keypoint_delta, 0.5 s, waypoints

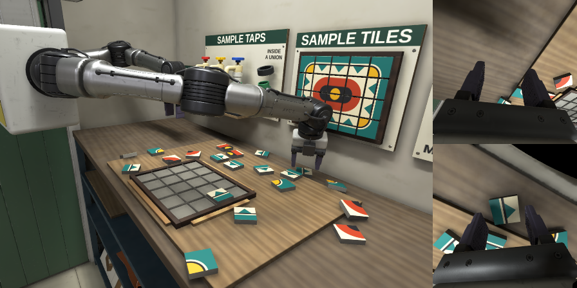R 286 307 749, 8 96 26, 96 0 -28, 60. L -168 228 1057, 0 100 0, 72 0 -69, 60. Base. Camera 352, 1 32 95, 100 -2 0

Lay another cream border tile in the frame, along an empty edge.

R504520510500500500500500500 L500500501 B500500500
